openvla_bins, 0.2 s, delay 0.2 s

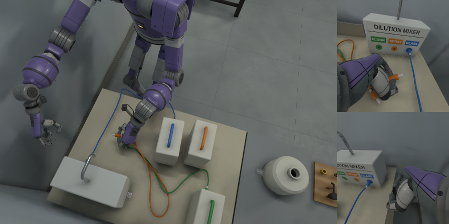R -481 109 952, 52 47 72, -37 88 -30, 12, tips 18 28 106, 18 66 107, 7 43 74, -10 40 66. L -236 113 1028, -64 13 76, 6 -98 21, 2, tips 18 -34 106, 18 -58 107, 6 -45 63, -10 -43 56. Base. Camera 1840, 5 -41 -91

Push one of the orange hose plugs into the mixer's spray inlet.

128 128 128 128 128 128 33 128 128 128 128 128 128 128 128 128 128 128 128 125 133 122 143 112 110 0 128 128 128 128 128 128 128 128 128 128 128 128 128 128 128
